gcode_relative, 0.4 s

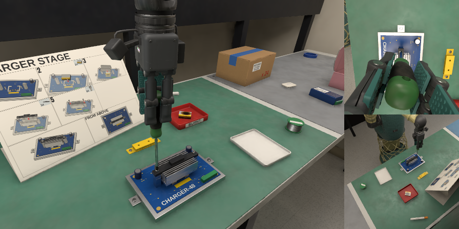R 695 47 232, 1 2 -100, 100 -4 0, 31. Base. Camera 341 163 440, 79 -34 -51, -38 -92 3

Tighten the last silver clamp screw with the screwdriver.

G91 G1 X2.7 Y-0.5 Z-0.2 A0.4 B-0.2 C-43.1 S22.2
